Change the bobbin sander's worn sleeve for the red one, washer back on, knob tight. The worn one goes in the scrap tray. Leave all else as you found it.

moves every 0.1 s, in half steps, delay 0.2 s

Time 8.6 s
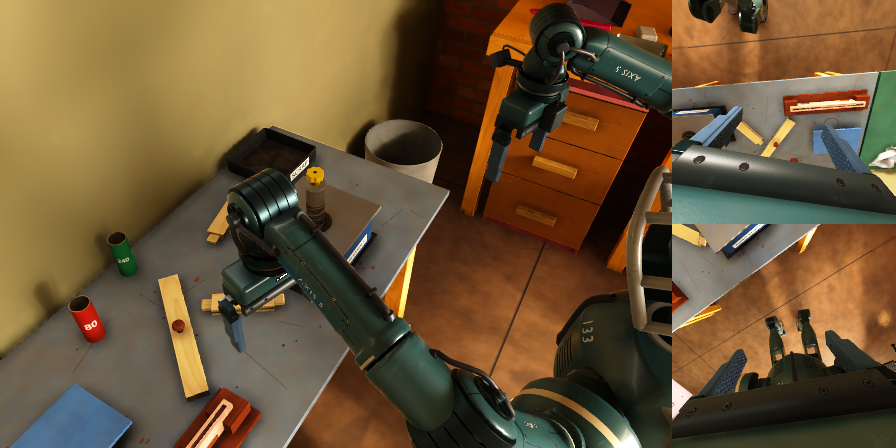C545 R573636421500600500575500566110e640612413 L479655357500600499425500434110e529627308

hold
R500496500 L500496500
R500484500e500484500 L500484500e500484500
R500470500e500466500 L500470500e499468498
R500458500e500458500 L500456500e500458500
R500448500e496460501 L500448500e502456506
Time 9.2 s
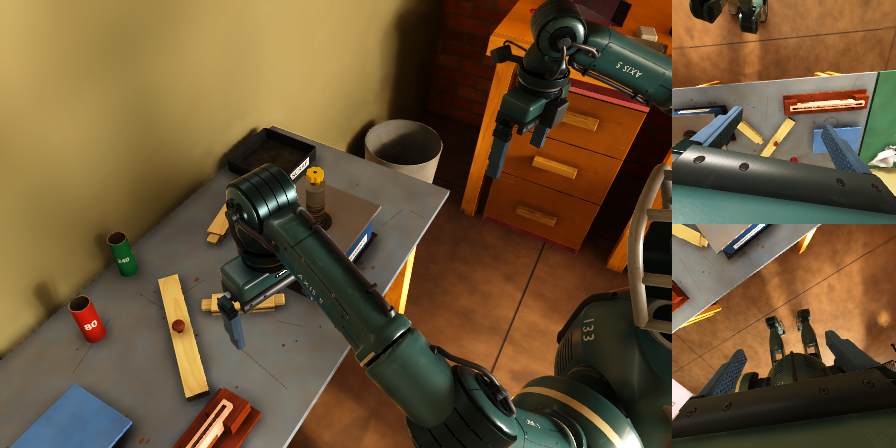C545 R573633421501600500575500566110e640611413 L479652357500600499425500434110e529625308

R500450500e494460499 L500450500e502456506
R500458500e500460500 L500458500e500460500
R500460500e500460500 L500462500e499460498
R500460500e500460500 L500460500e500460500
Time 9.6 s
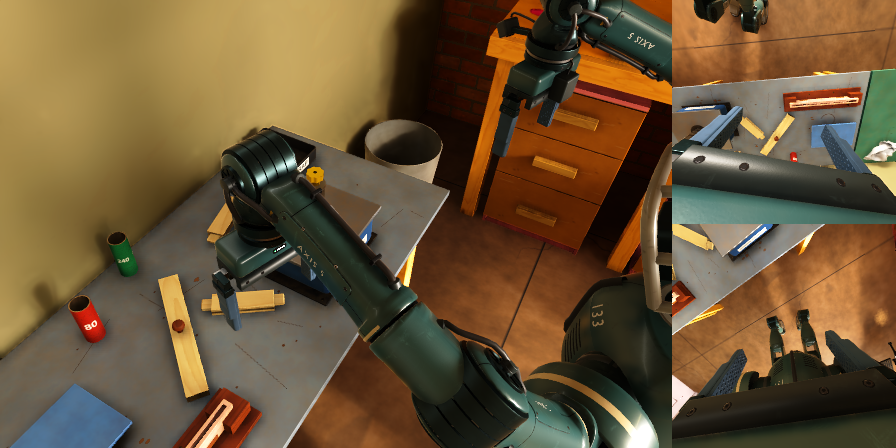C545 R573622421501600500575500566110e639602413 L479641357500600499425500434110e529616309

R500462500e500460500 L500462500e500460500
R500462500e501460502 L500462500e500460500
R500464500e503458500 L500464500e500460497
R500474500e507458500 L500474500e499464491
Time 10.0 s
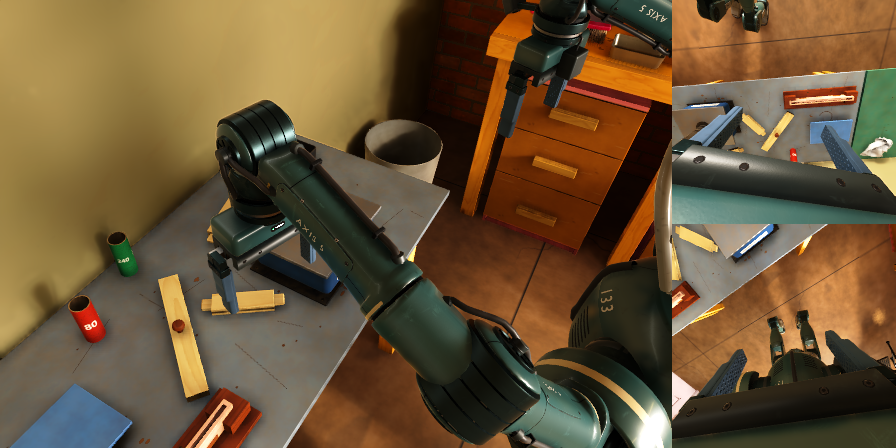C545 R573614421501600500575500566110e639593413 L479633357500600499425500434110e529607309

R500488500e507476500 L500488500e498480494
hold
hold
hold
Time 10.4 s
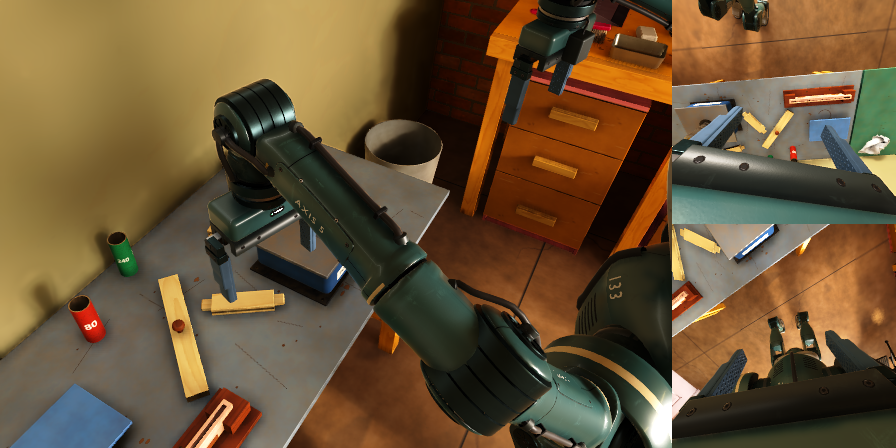C545 R573609421501600500575500566110e641585413 L479628357500600499425500434110e529600308

hold
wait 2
L500500503501500502500
L499502508504498502500
L499502513508496504500
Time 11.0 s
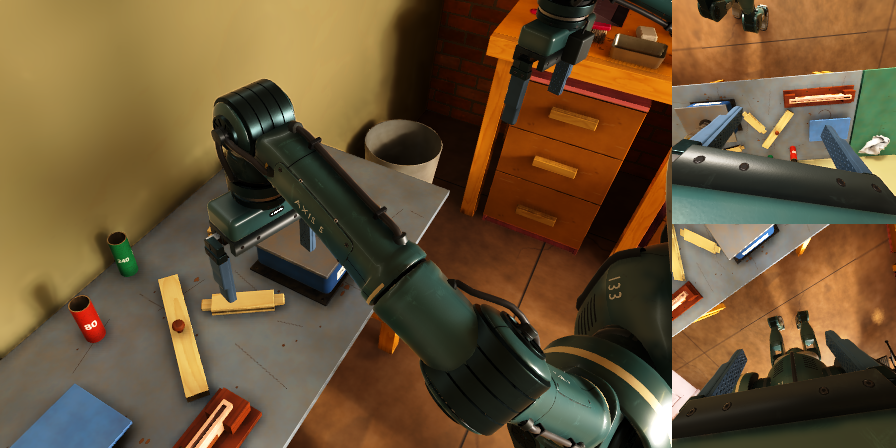C545 R573609421500600500575500566110e641585413 L479628357500600499425500434110e529600308

L500502517511496505500e507496492
L501504522511496505500e510494493
L502504526514494505500e510496490
L501502529518492507500e511496485
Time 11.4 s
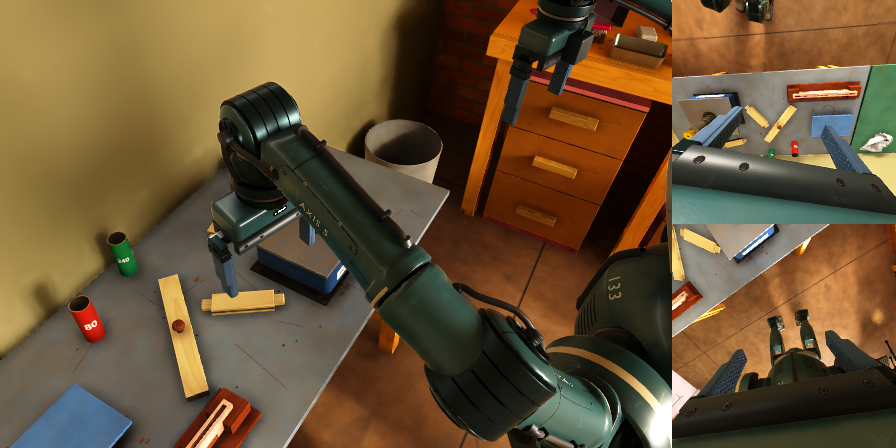C545 R573609421500600500575500566110e640585413 L479629360497600506427502432110e530600307

L504502532520492507500e513496483
L504502536522490506500e514496482
L507502540525488507500e513496481
L508500541529488506500e515498477
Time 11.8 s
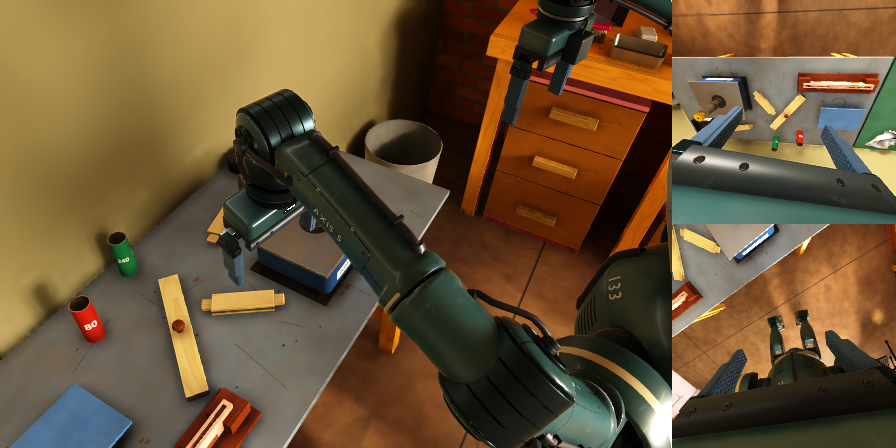C545 R573609421500600500575500566110e640585413 L480630367491598519431508428110e532599304

L507500540531486505500e517498475
L504498539531484505500e516500474
L501498536532484506500e516502471
L497500530533486508500e517504465
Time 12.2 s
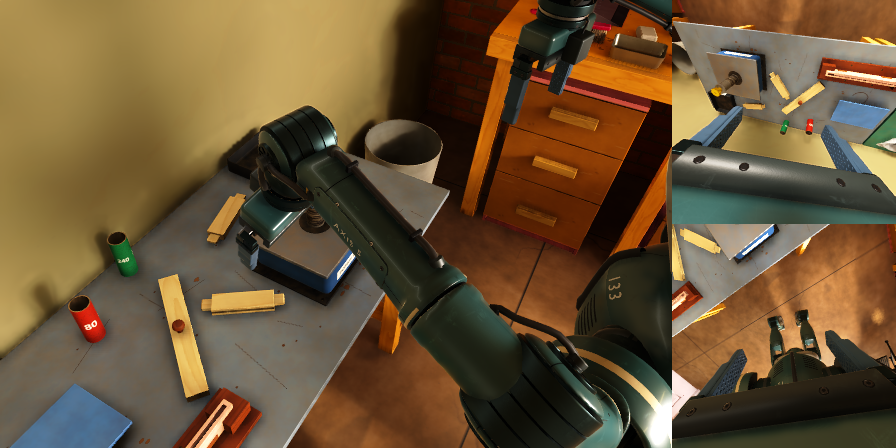C545 R573609421500600500575500566110e640585413 L481630376484591538438521424110e536598299

L487500519534486512500e515508462
L475504506531488519500e512516459
L461510494525492531500e509524454
L450514482515500544500e502530452
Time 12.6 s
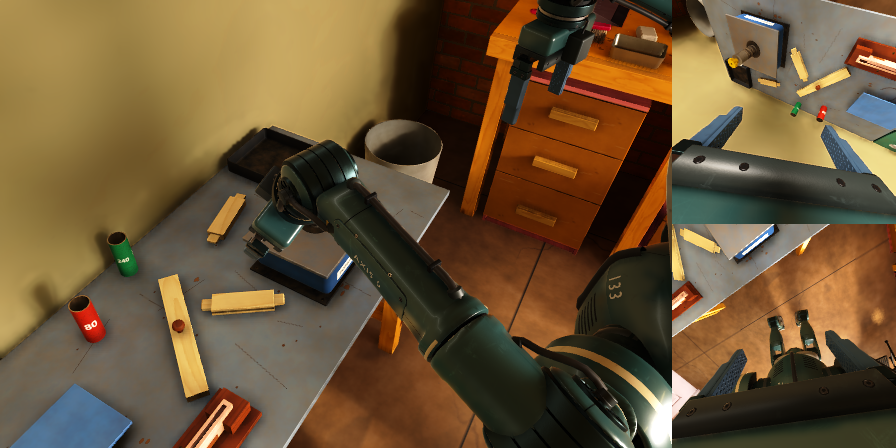C545 R573609421501600500575500566110e641585413 L479630382472577557444535425110e539599292

L448516476505508551500e497534455
L455514479498514556500e493536460
L464510484494516556500e491538464
L474506492492520557500e492538469
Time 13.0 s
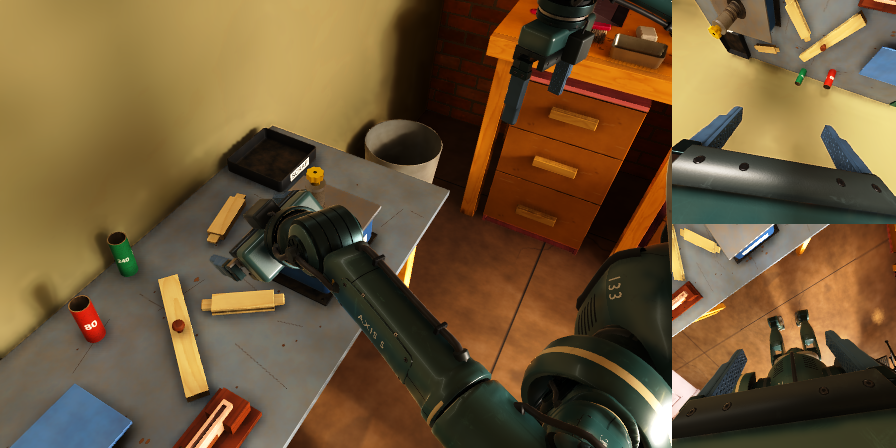C545 R573609421500600500575500566110e640585413 L469633378450558565432521429110e540605282

L484498499490524561500e492538471
L496486505491526563500e492538471
L509474513494530566500e493538473
L524460520497532571500e494538475
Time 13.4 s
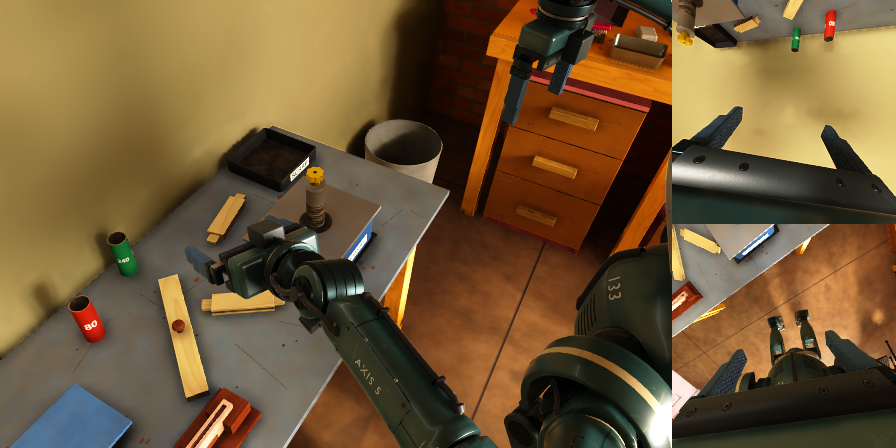C545 R573609421500600500575500566110e640585413 L464634377440536572420483442110e537614275

L540448521500534574500
L559438519502538580500
L575432515504540584500
L591434510505540585500e500538480
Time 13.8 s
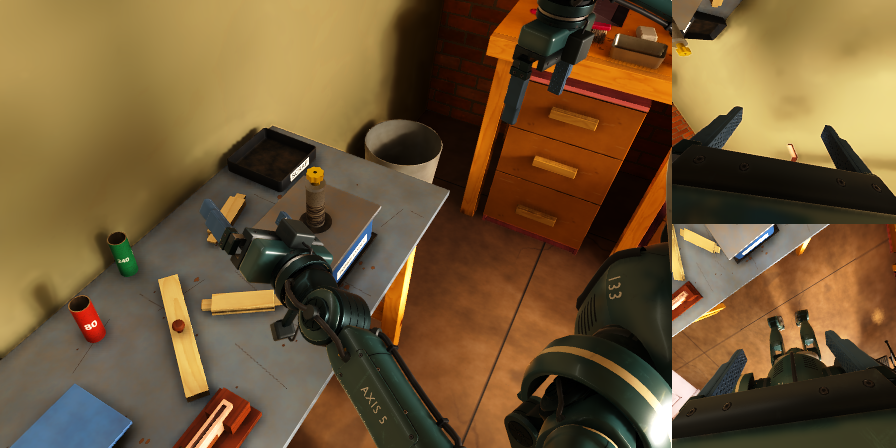C545 R573609421501600500575500566110e641585413 L469626381447510584427444461110e536622269

L606444502505540588500e499542481
L614460494501542590500e500538483
L618482486499542590500e498540484
L616506480498540588500e498538487
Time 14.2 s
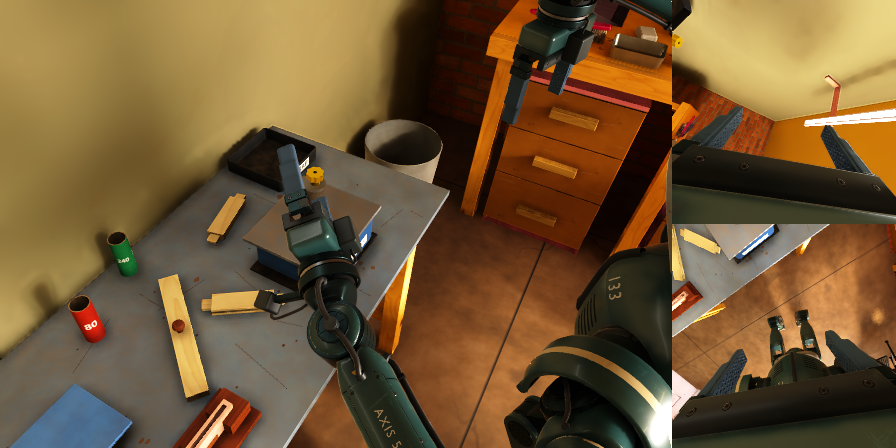C545 R573609421500600500575500566110e640585413 L489612383479481596467409475110e536631264

L608528476495540585500e496534491
L596546469491540583500e494532495
L581564466489538580500e493528498
L565578463485534575500e493530498
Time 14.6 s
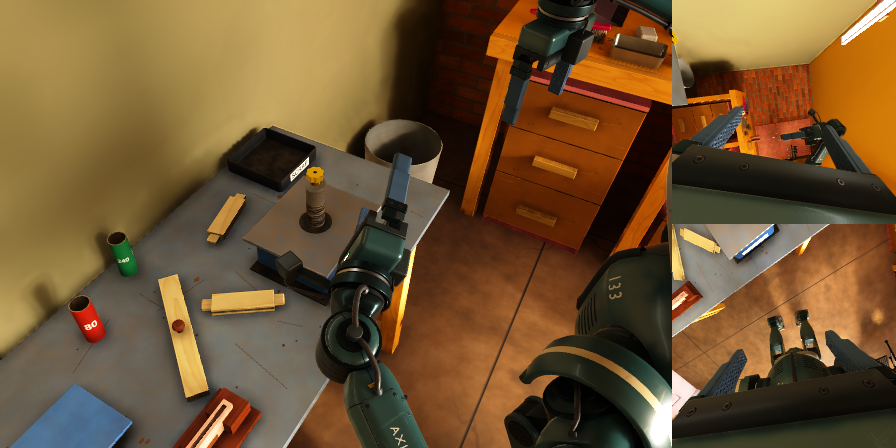C545 R573609421501600500575500566110e641585413 L517613378528487595533408478110e536639262

L548584460483532572500e492530499
L531586458479530567500e490526503
L514588458477528564500e488524504
L500584456476526559500e486524505
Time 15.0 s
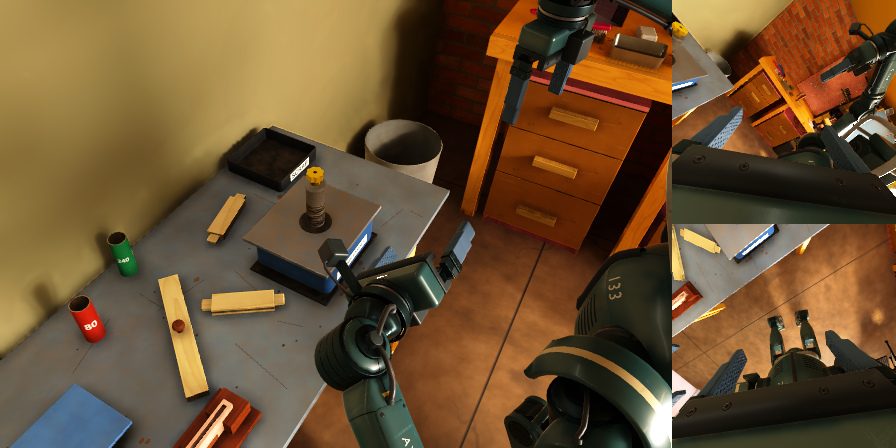C545 R573609421500600500575500566110e640585413 L530628370549516586569432474110e535646261

L489578454474522553500e486520508
L481570454474520549500e489516505
L474562454474518546500e491514504
L470552455475514540500e489512508
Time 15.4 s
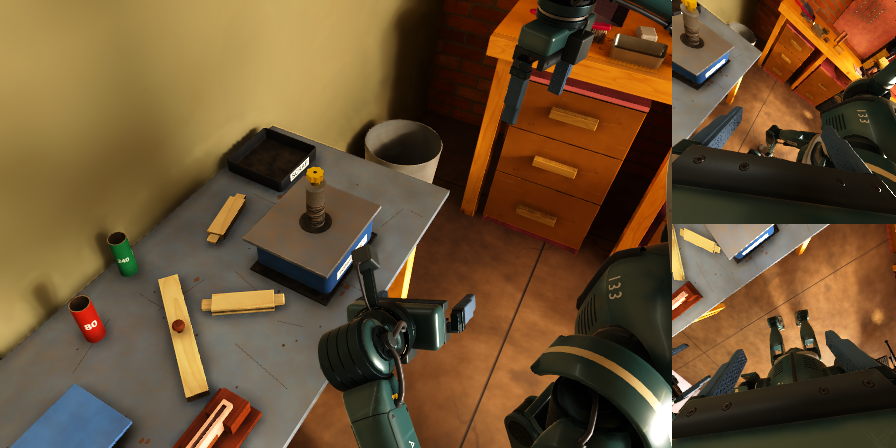C545 R573609421501600500575500566110e641585413 L530648359547557567588466466110e533651261

L468544459476510535500e490510507
L469536461476510532500e489508508
L470528462478508528500e490508507
L471522467480506524500e492506506
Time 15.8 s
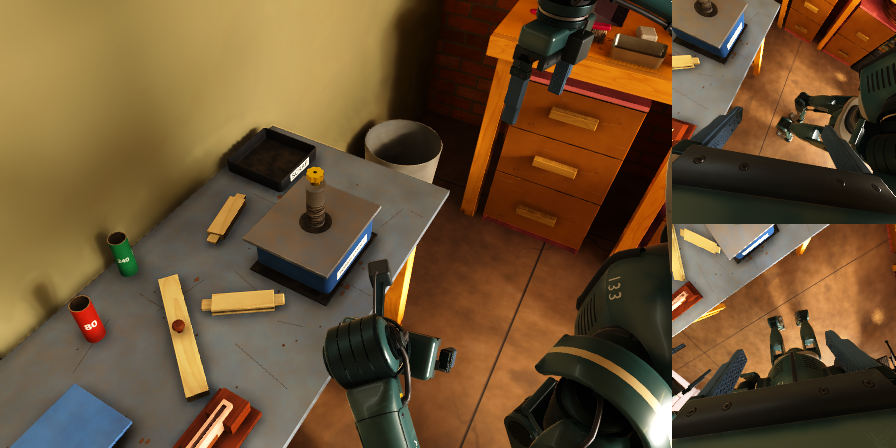C545 R573609421500600500575500566110e640585413 L523660349533580550591487461110e531653262

L474518472483504520500e494504505
L480512475486502515500e494506505
L483508480489502513500
L487506485491502509500
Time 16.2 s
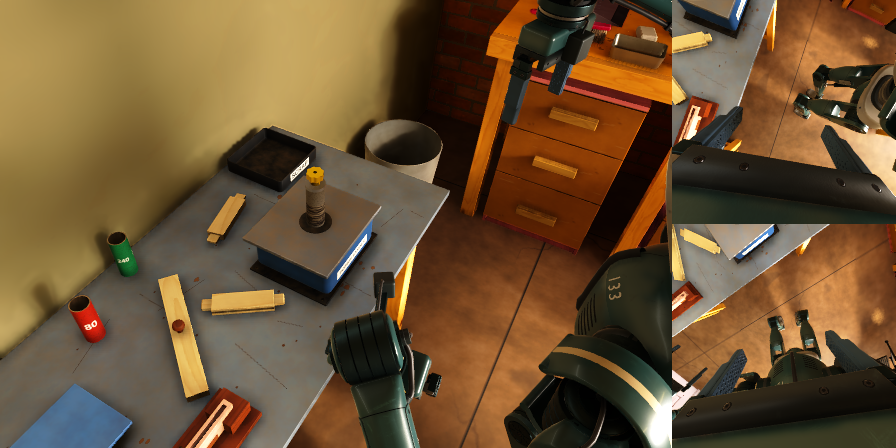C545 R573609421500600500575500566110e640585413 L517664342520591537591497458110e530655263

L492504489494502505500
L495502494495500504500
hold
hold
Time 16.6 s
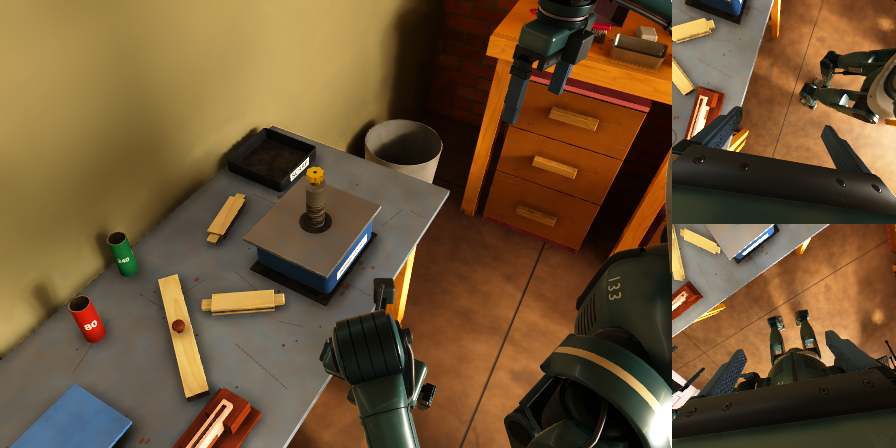C545 R573609421500600500575500566110e640585413 L515665339515594531590500457110e529655264

hold
R500500500500502500500
R498502501500504500500
R496506501502508499500
R494510502500514497500e495502506
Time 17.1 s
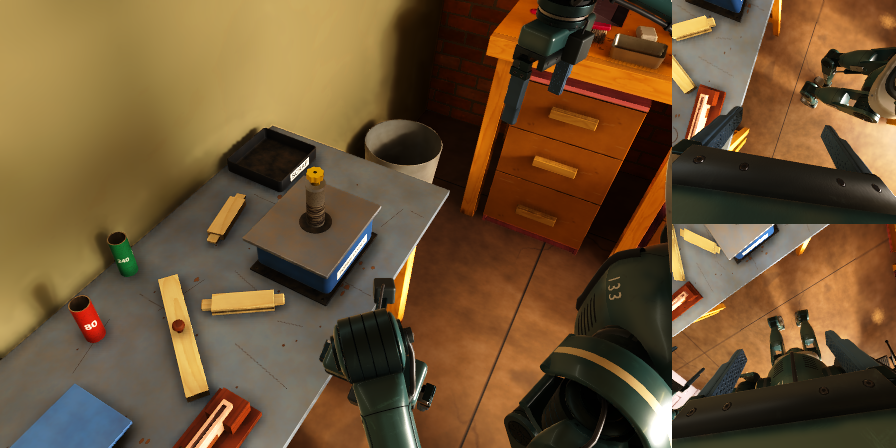C545 R573609421500600500575500566110e640585413 L515665339515594530591500458110e529655264

R492510503500518497500e493502510
R491512504502522499500e491504509
R488516501502526499500e489506508
R487518502503530498500e487506509
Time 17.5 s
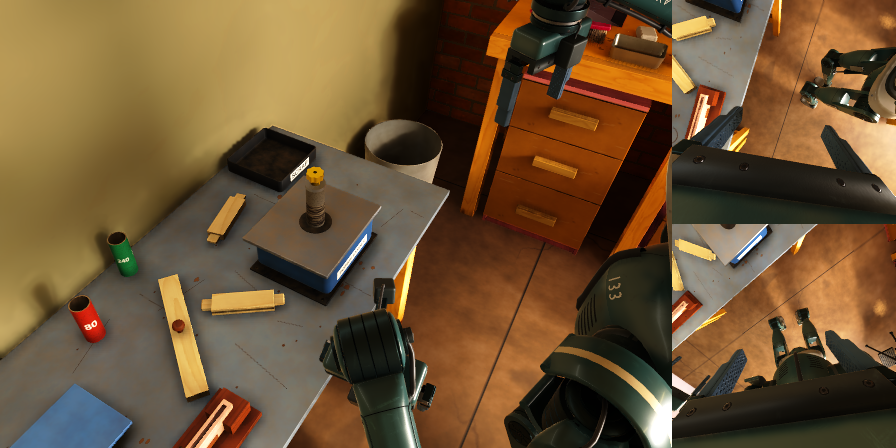C545 R571611421502600500581498558110e639586414 L515665339515594531591500457110e529655264

R485518503503534498500e485506511
R485522503503538498500e485508513
R484524502503540498500e483510515
R482524503503542498500e481512514
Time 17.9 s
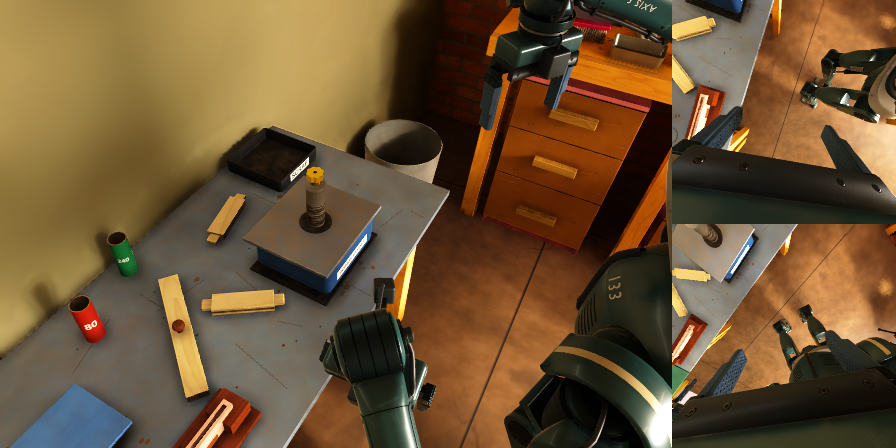C545 R569615422504600502593496538110e636587416 L515665339515594531591500457110e529655264

R481526501503546498500e481512514
R481528501504550499500e479512515
R478530501506552498500e479516515
R478530501507554500500e477516516
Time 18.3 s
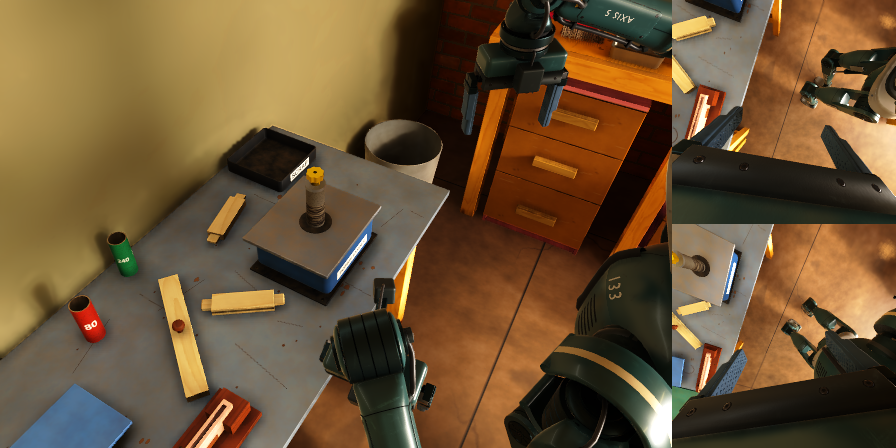C545 R565619422506600503599493510110e632590419 L515665339515594530591500458110e529655264

R478532501506556501500e480516517
R477532499506556501500e480518517
R477532499507558502500e477520516 Le498506501
R478532496507560502500e480520517
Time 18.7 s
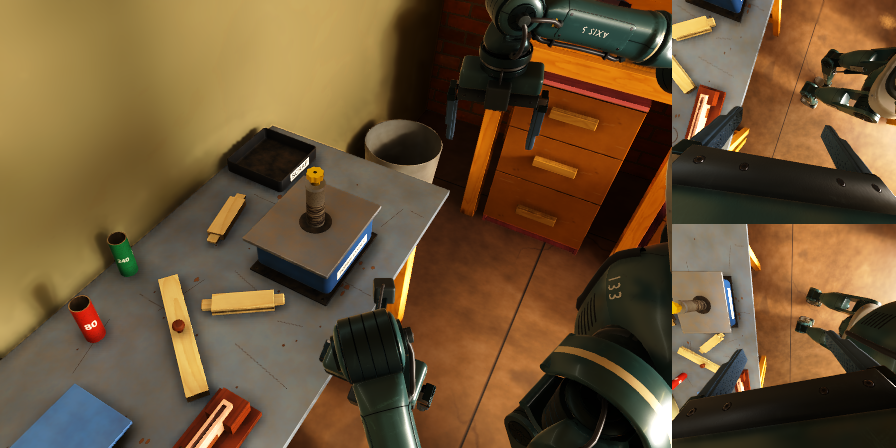C545 R560627422509600504593493464110e627593423 L515665339515594531591500457110e529655264

R478532496507560502500e477520516
R478532496508560504500e477522516
R478532496506562505500e480524517
R478532494504562505500e479522515
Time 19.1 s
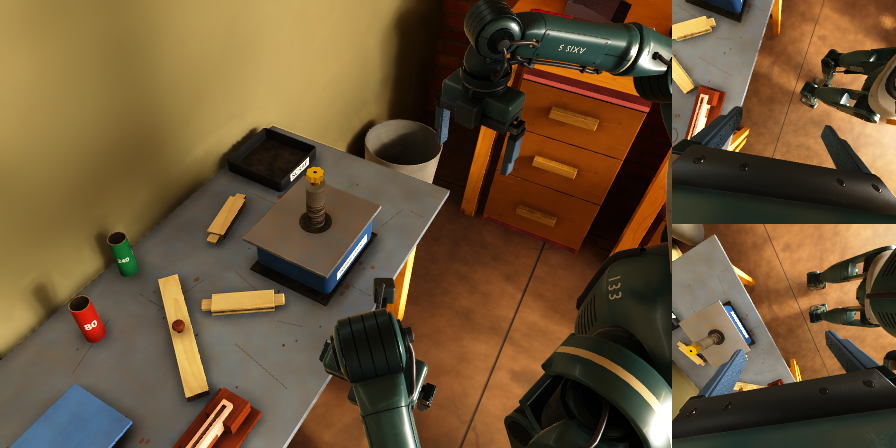C545 R555634422510599506568497427110e622598426 L515665339515594531591500458110e529655264

R478530494504560505500e481522514
R478528494505560506500e481524514
R480528493505558506500e481524514
R480528493504558505500e482524513
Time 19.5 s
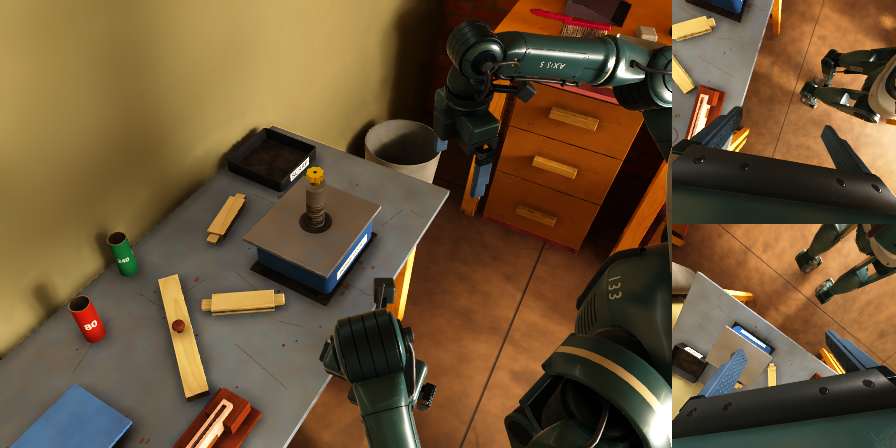C545 R551640421509599505533502406110e618603429 L515665339515594531591500457110e529656264

R480526493502556506500e484522512
R481524491502554506500e485522511
R484522492502552506500e485522511
R484520492499550506500e487522509
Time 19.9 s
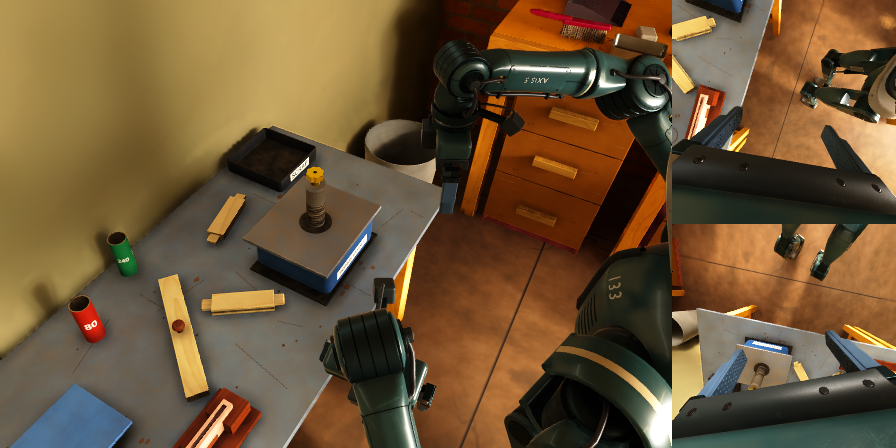C545 R545647419507600505484506402110e614608432 L515665339515594531591500457110e529655264

R484518492499546506500e487522509
R485516493499544506500e489520508
R487516492498540504500e490518507
R488516494498536504500e490516507
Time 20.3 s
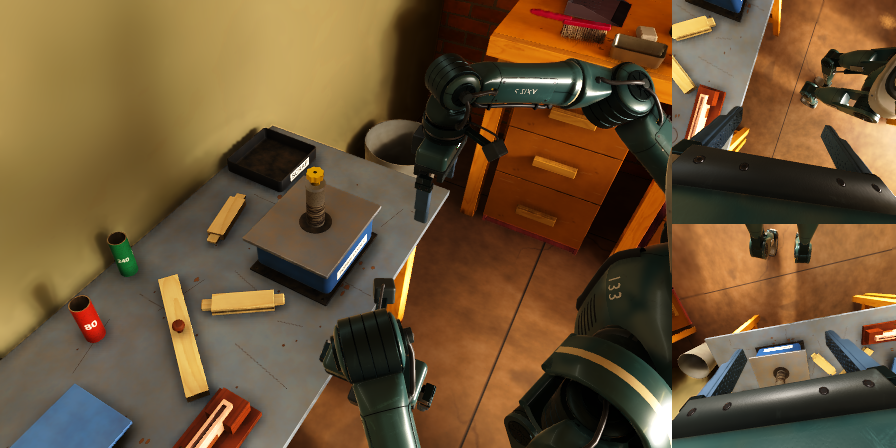C545 R542652417504600503448505415110e610613434 L515665339515594530591500458110e529656264

R489512495498534504500e492514506
R490510497500530503500e494512505
R492508496498524501500e492510503
R494508495498520501500e495510504
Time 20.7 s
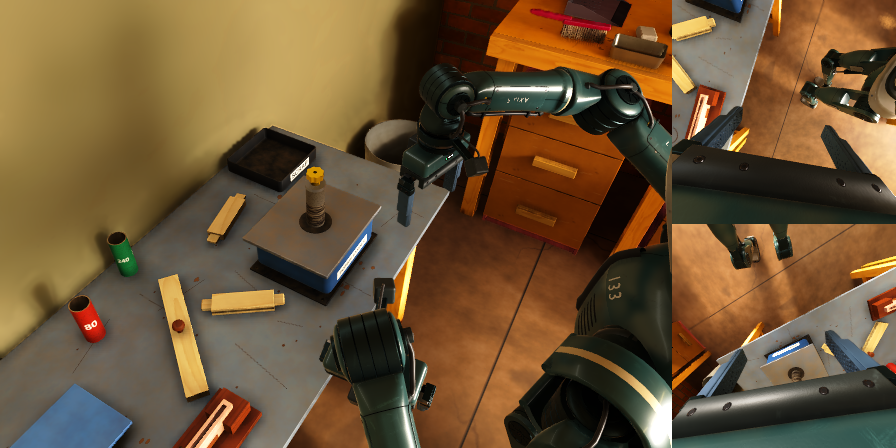C545 R539655416502600501425502434110e609617436 L515665339515594530591500457110e529656264

R495506496498516501500e497508502
R496504498500512503500
R497502500
R500500500500502500500
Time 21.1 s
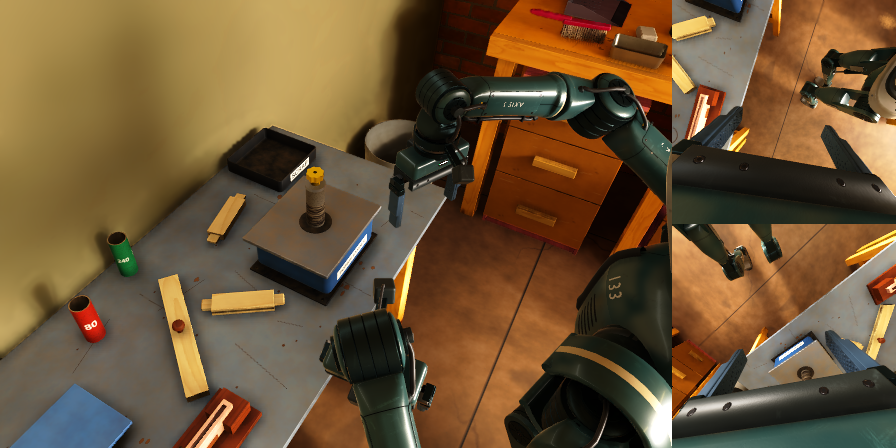C545 R538657415501600500416501446110e607619436 L515665339515594530591500458110e529655264

R500500500
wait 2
B501500500
B507500499
B517500496
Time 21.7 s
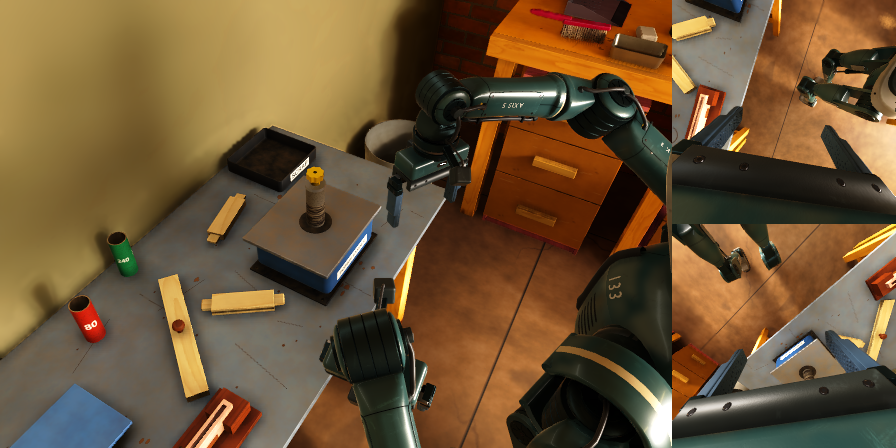C545 R537657415500600500414500449110e607619437 L515665339515594530591500458110e529655264

B528500494
L496502505 B538501492
B547501490
B554501488
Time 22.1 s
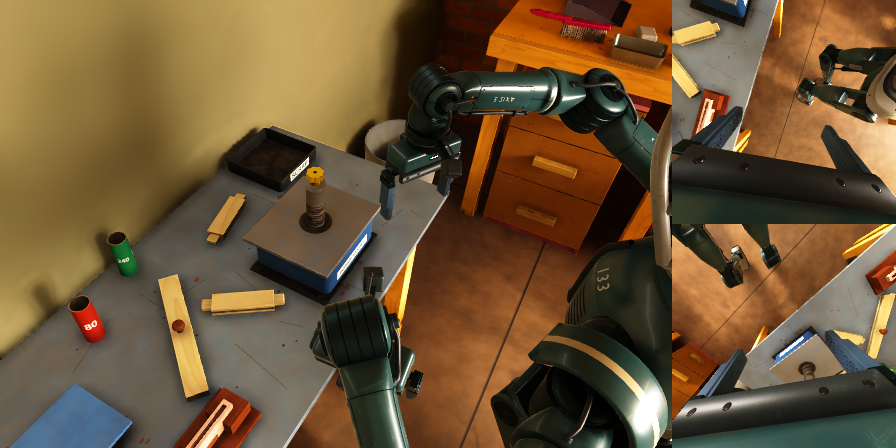C545 R534657420500600500413500450110e604619442 L510665345515594531590500457110e523655270

B560500487
B564500486
B565500486
B564501486
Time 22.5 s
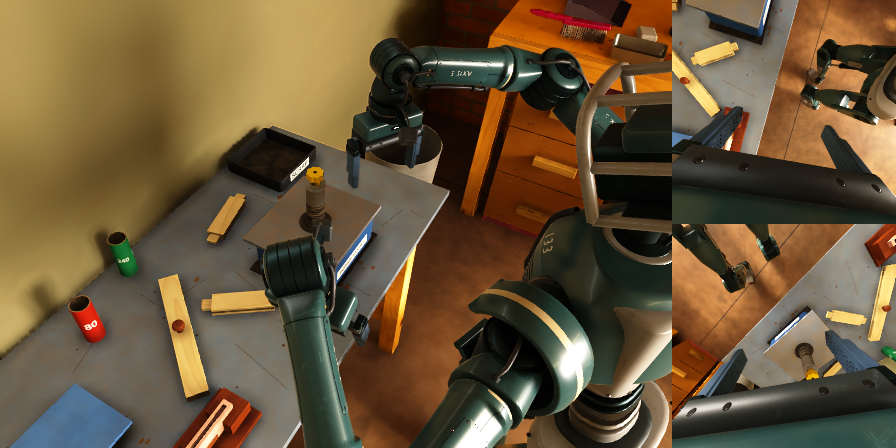C545 R520657441500600500412500453110e591619460 L494665367516594530588500453110e505655291

B561501486
B557500487
B551500489
B543501491
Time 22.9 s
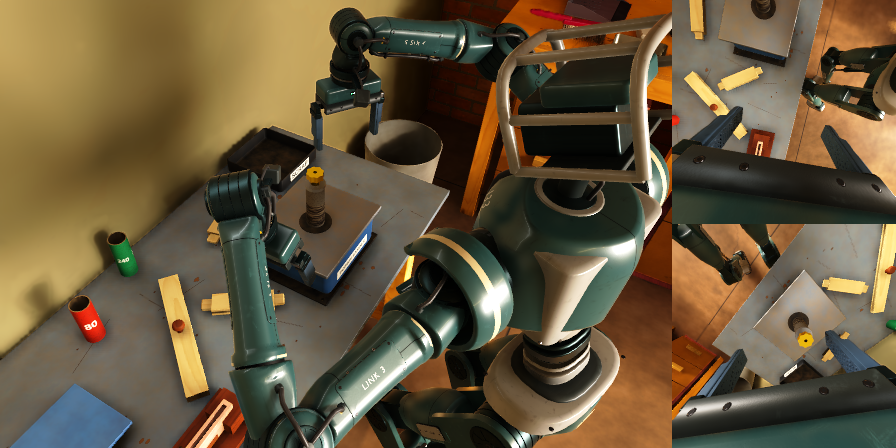C545 R505657468500600500410500457110e577619483 L476665395517594529586500450110e483655318

B534501493
B524500495
B513500497
hold
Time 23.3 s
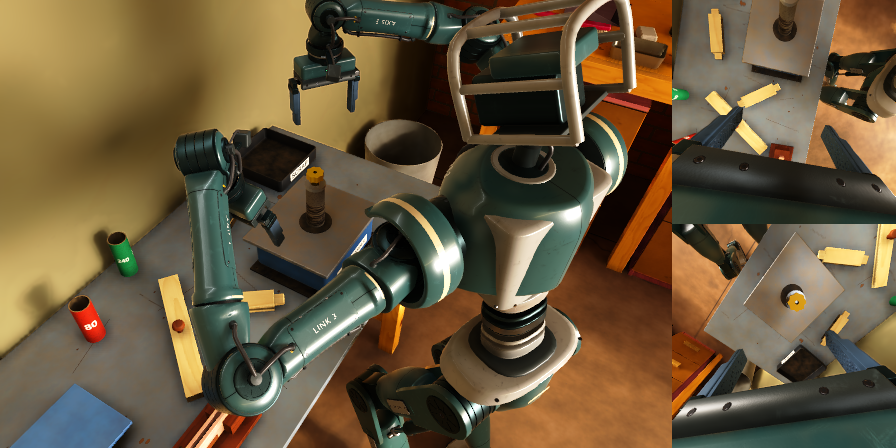C545 R495657486500600500408500460110e567619499 L464666414518594528585499447110e469655337

hold
hold
hold
hold
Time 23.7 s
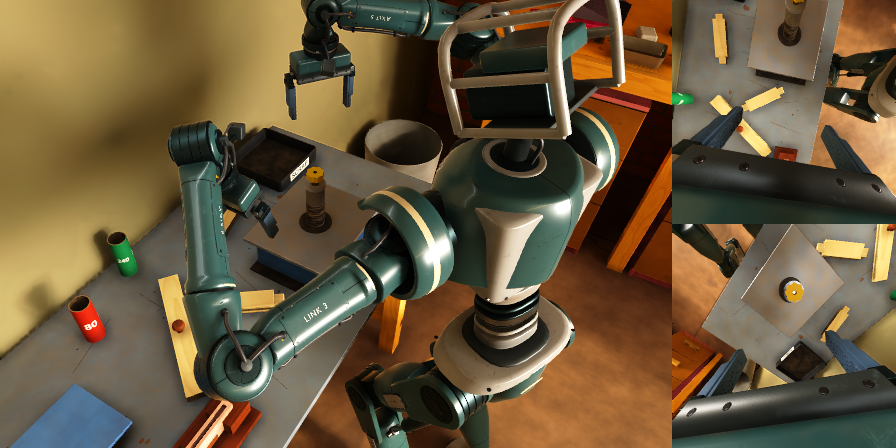C545 R494657489500600500408500460110e566619502 L462665417518594528585500447110e467655341

hold
hold
E507505
E528522
E553543
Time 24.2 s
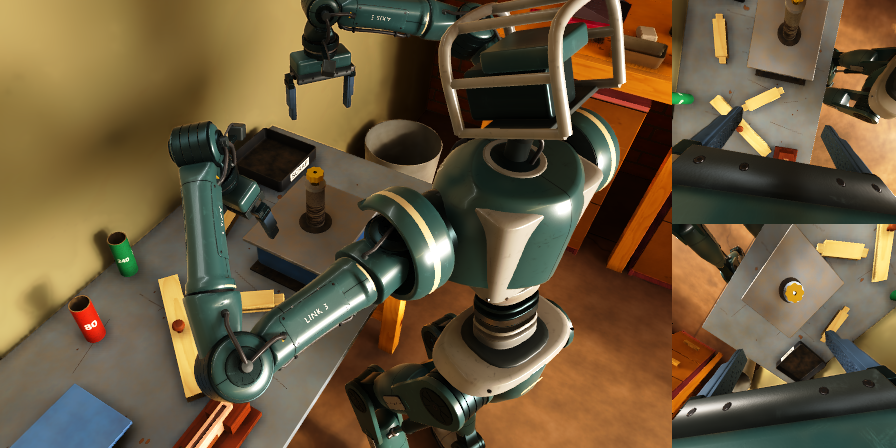C545 R494657489500600500408500460110e566619502 L462665417518594528585500447110e467655341

E567555
E559548
hold
hold
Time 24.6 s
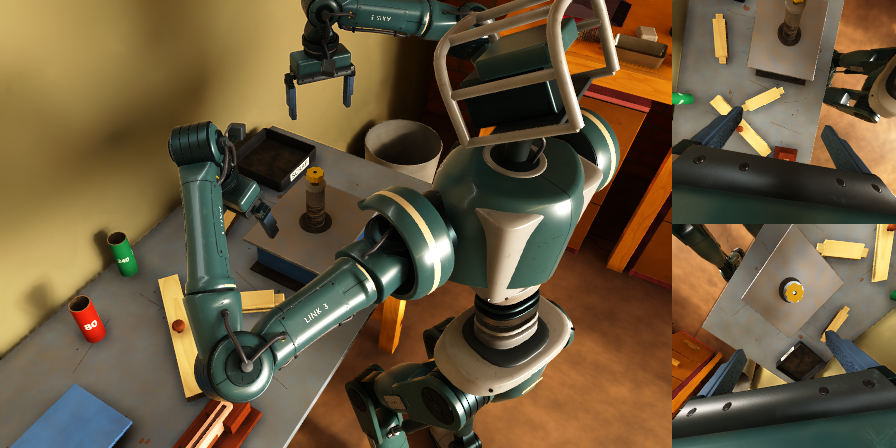C545 R494657489500600500408500460110e566619502 L462665417518594528585500447110e467655341

hold
hold
hold
hold
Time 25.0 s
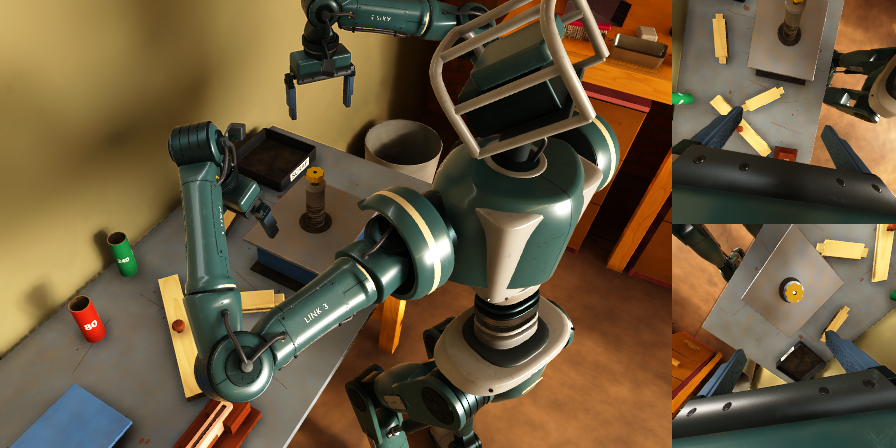C545 R494657489500600500408500460110e566619502 L462665417518594528585500447110e467655341

hold
R498510492500514500460
R498520483500528500460
R497524479500534500460
R497524479500536500467
R497526479500534500500
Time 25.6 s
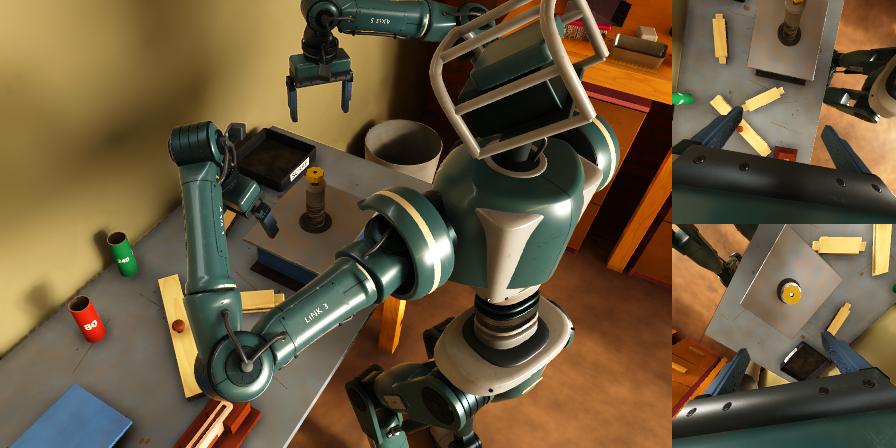C545 R494659487500600500405500470096e566619502 L462665417518594528585500447110e467655341

R497526479500534500500
R498524481500534500500
R498524481500534500500
R497524479498536501500
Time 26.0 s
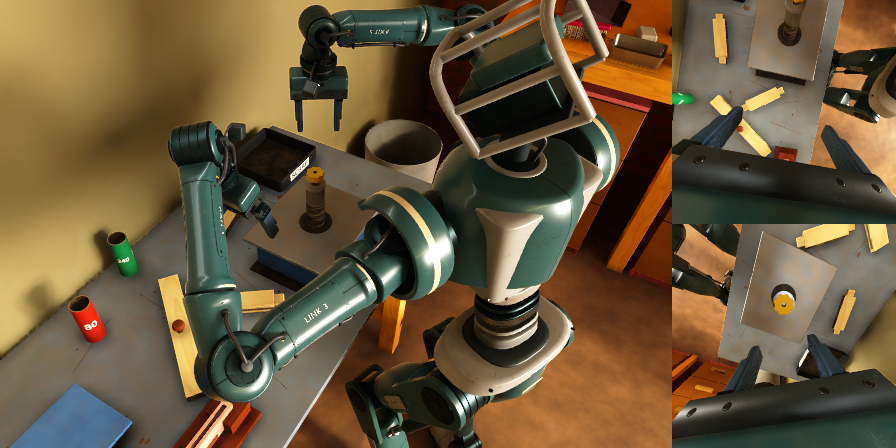C545 R493664483500600500400500493064e565619502 L462665417518594528585500447110e467655341

R497524479498536501500
R497526479500534500500
R498524481500534500500
R497524484500534500500
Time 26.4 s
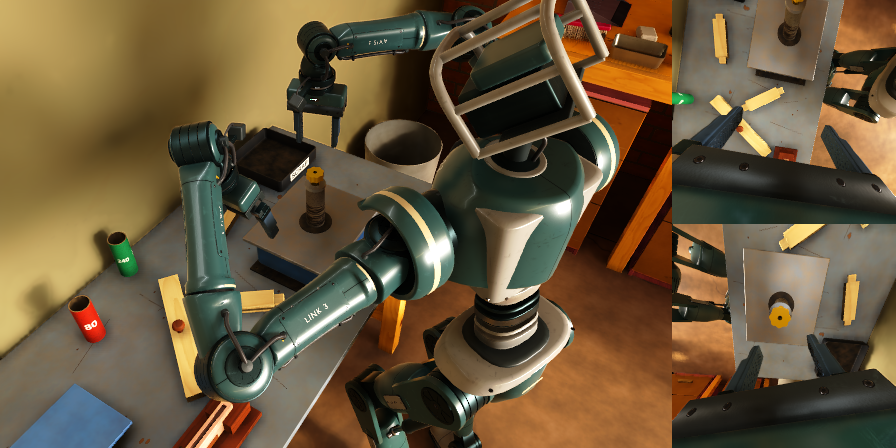C545 R492670478500600500403500524063e564619501 L462665417518594528585500447110e467655341

R498526486500534500500
R498526486500534500500
R498528487500536500500
R500528491500536500500
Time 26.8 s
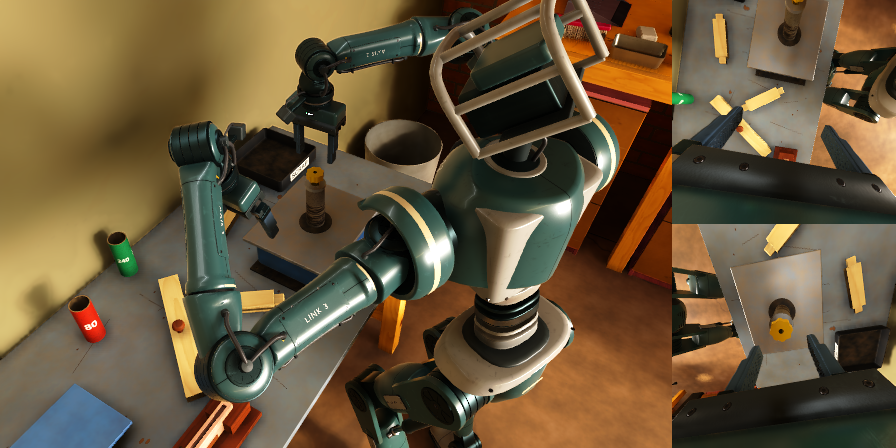C545 R492675475500600500411500546063e563620499 L462665417518594528585500447110e467655341

R499528494500534500500
R498528496498532501500
R499528498498530501500
R500518500500520500500
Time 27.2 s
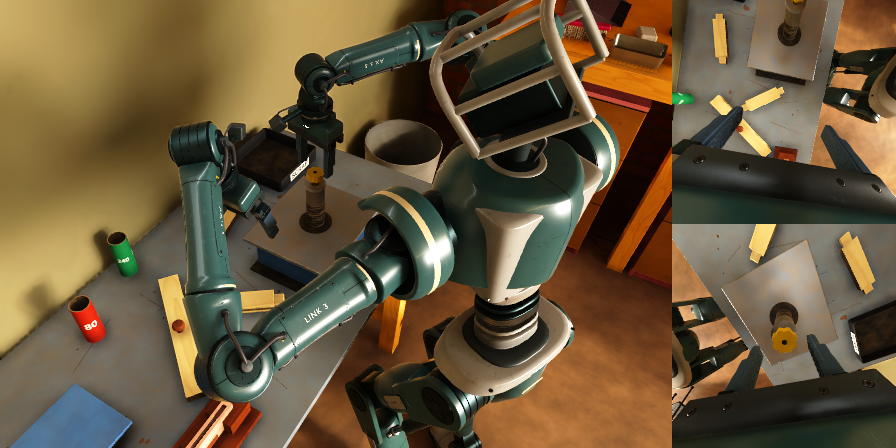C545 R492682472500600500429500570063e562620498 L462665417518594528585500447110e467655341

hold
hold
hold
hold
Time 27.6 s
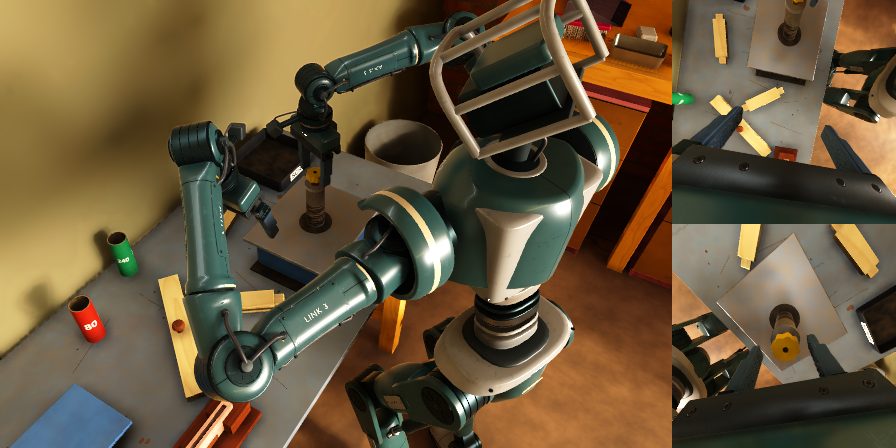C545 R492686472500600500440500580063e561621498 L462665417518594528585500447110e467655341

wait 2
R500506500500500500489
R501514502
R499518503
R499516503
hold
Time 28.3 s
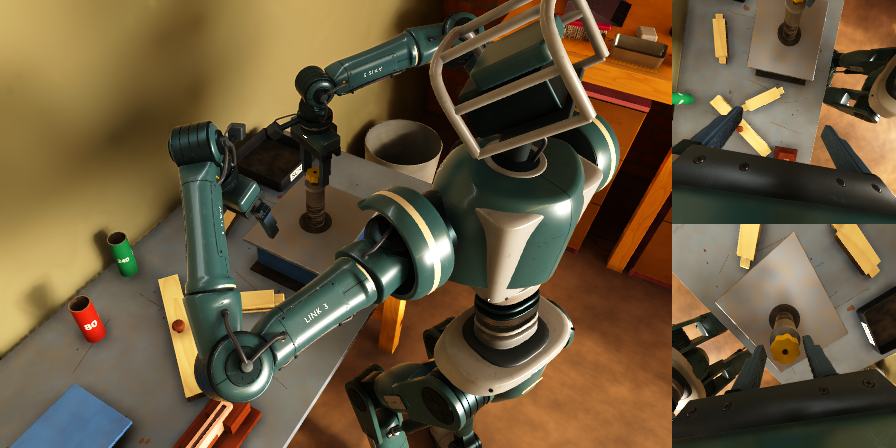C545 R492688472500600500440500580052e561621498 L462665417518594528585500447110e467655341

R500502500
R500500500500500500460
R500500500500500500460
R500500500500500500460
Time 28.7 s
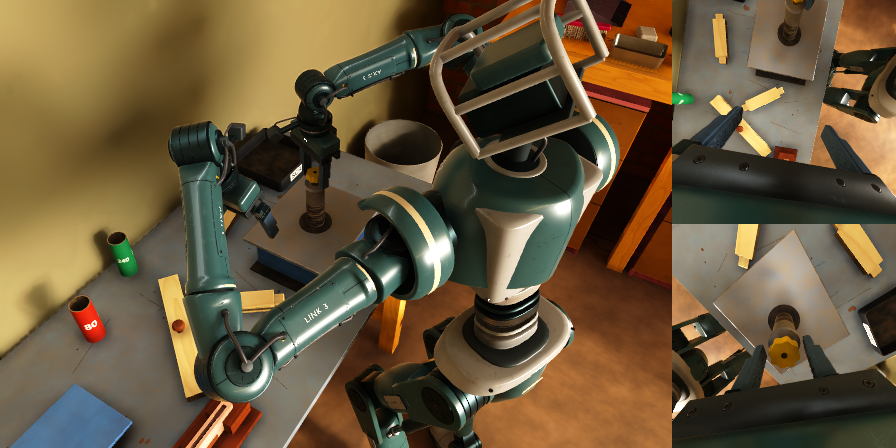C545 R491690473500600500440500580052e561622499 L462665417518594528585500447110e467655341

R500500500500500500460
R500500500500500500490
R500500500500500500490
R500500500500492500490
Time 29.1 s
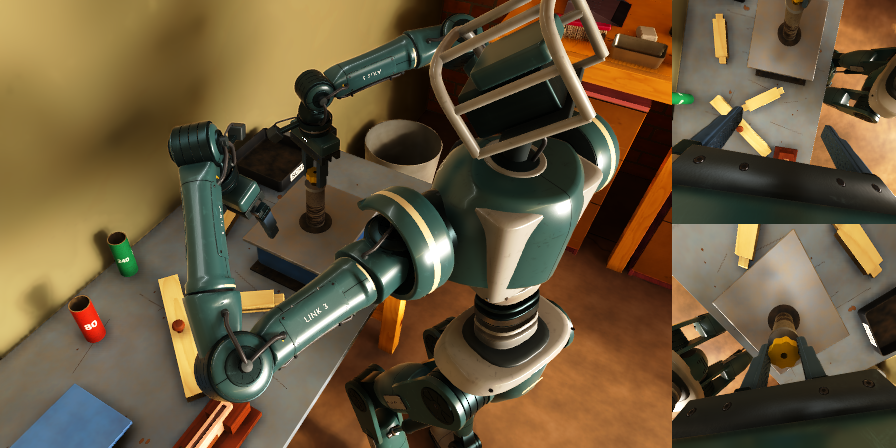C545 R491690473500600500440500580037e561622499 L462665417518594528585500447110e467655341

R500500500500454500500
R500500500500412500500
R500500500500394500500
R500500500500392500500
R500500500500394500500
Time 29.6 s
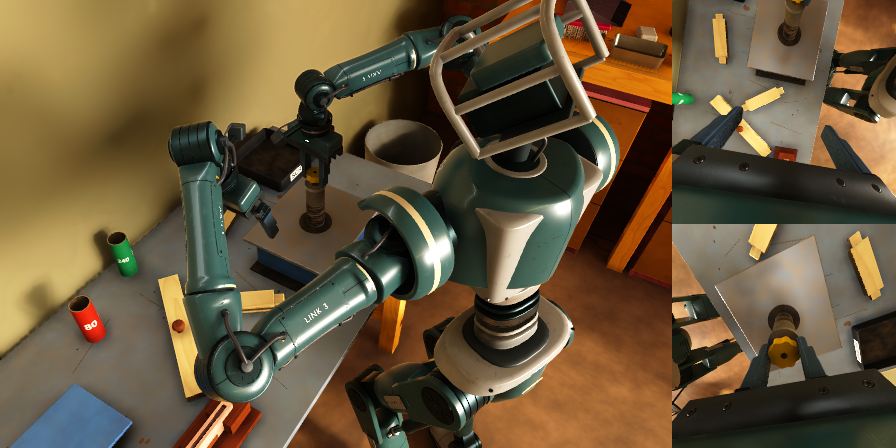C545 R491690473500600500417500556036e561624500 L462665417518594528585500447110e467655341

R500500500500394500500
R500500500501394502500
R500500500501394502500
R500500500501394502500
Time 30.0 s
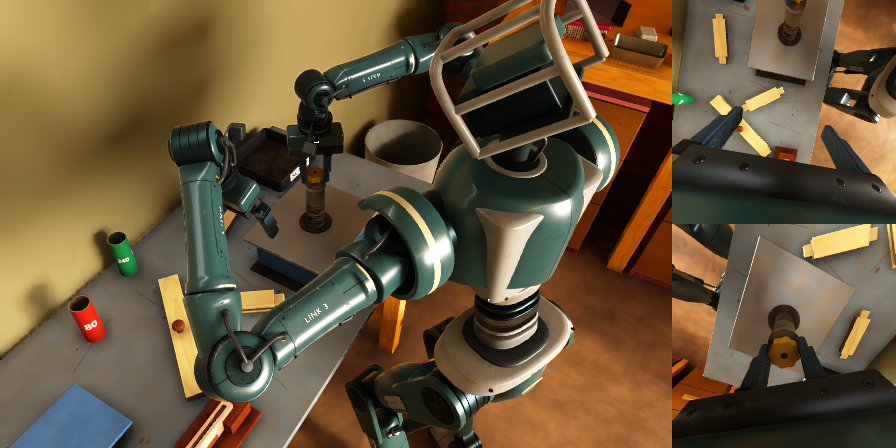C545 R492690473500600500402500478036e560629503 L462665417518594528585500447110e467655341

R500500500501394502500
R500500500501394502500
R500500500501394502500
R500500500501392502500
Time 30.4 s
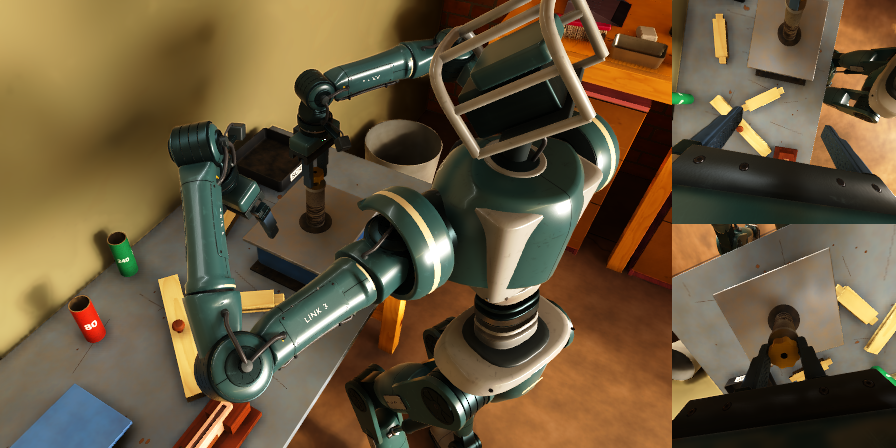C545 R492690473500600500449500414036e560633505 L462665417518594528585500447110e467655341

R500500500501392502500
R499500498501394502500
R499500498501394502500
R499500498501394502500
